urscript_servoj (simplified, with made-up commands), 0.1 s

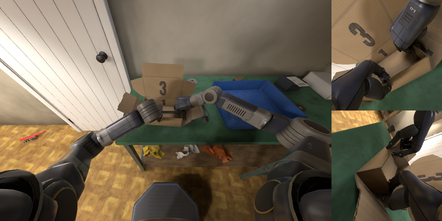R joints 45 74 -92 90 89 -46 -59, 542 -89 38, 43 0 -90, 0 100 0, 0, tips 16 39 124, 23 52 125, 7 50 124, -10 43 56, -22 41 51. L joints 21 50 -71 109 19 -100 60, 461 35 57, 0 -1 -100, -100 2 0, 0, tips 14 -40 123, 22 -52 123, 7 -53 123, -10 -43 56, -22 -42 51. Torso joints 497. Base. Head 0 50. Camera 107 -1 554, 64 0 -77, 0 -100 0
right: servoj([0.7889, 1.2979, -1.6076, 1.5702, 1.5517, -0.8047, -1.0352])
right: rq_move(255)
right: set_thumb([0.016, 0.039, 0.124])
right: set_index([0.023, 0.052, 0.125])
right: set_middle([0.007, 0.050, 0.124])
right: set_ring([-0.010, 0.043, 0.056])
right: set_little([-0.022, 0.041, 0.051])
left: servoj([0.3752, 0.8795, -1.2463, 1.9109, 0.3357, -1.7503, 1.0485])
left: rq_move(255)
left: set_thumb([0.014, -0.040, 0.123])
left: set_index([0.022, -0.052, 0.123])
left: set_middle([0.007, -0.053, 0.123])
left: set_ring([-0.010, -0.043, 0.056])
left: set_little([-0.022, -0.042, 0.051])
set_torso([0.497])
set_base([0.000, 0.000, 0.0000])
set_head([0.0003, 0.8714])

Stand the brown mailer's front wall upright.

right: servoj([0.8075, 1.2928, -1.6351, 1.6172, 1.4591, -0.7513, -0.9735])
right: set_thumb([0.021, 0.065, 0.112])
right: set_index([0.021, 0.040, 0.120])
right: set_middle([0.005, 0.036, 0.116])
right: set_ring([-0.010, 0.042, 0.056])
right: set_little([-0.021, 0.041, 0.052])
left: servoj([0.3812, 0.8695, -1.2591, 1.8975, 0.3251, -1.7337, 1.0480])
left: set_thumb([0.019, -0.064, 0.112])
left: set_index([0.021, -0.044, 0.120])
left: set_middle([0.006, -0.045, 0.119])
left: set_ring([-0.011, -0.042, 0.056])
left: set_little([-0.021, -0.041, 0.052])
set_base([0.000, 0.000, 0.0001])
